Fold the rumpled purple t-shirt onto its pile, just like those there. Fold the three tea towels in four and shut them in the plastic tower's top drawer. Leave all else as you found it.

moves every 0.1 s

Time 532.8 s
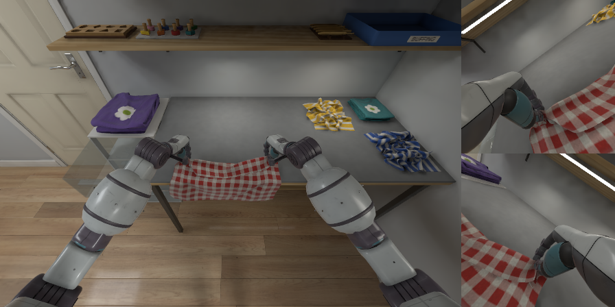C549 R547656392496598519480480596000t522559651i531574654m506550649e613636262 L451655392503598519486519403000t519453653i530436655m506438652e392637258 E500549

R500502532 L500502532
R500502532 L500502532
R500502532 L501503532
R500501530 L501502530
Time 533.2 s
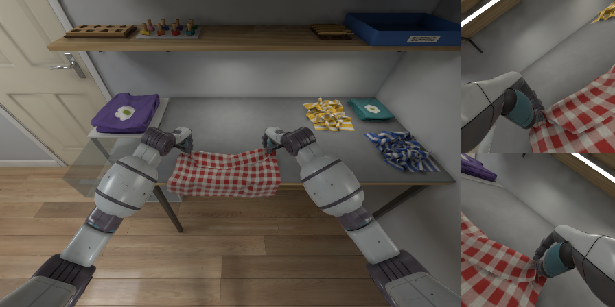C549 R547657406496598519480481596000t522559651i531574654m506550649e608634272 L451656406503598519486519403000t519453653i530436655m506438652e397635269 E500549

R500501519 L500501518
L500500506
hold
hold
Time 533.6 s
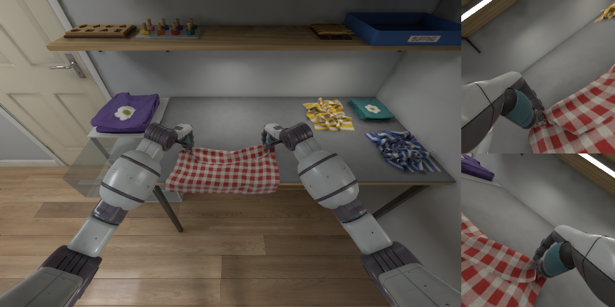C549 R547657411496598519480480596000t522559651i531574654m506550649e607633276 L451656411503598519486520403000t519453653i530436655m506438652e399634273 E500549

hold
hold
L498501501
R499501500
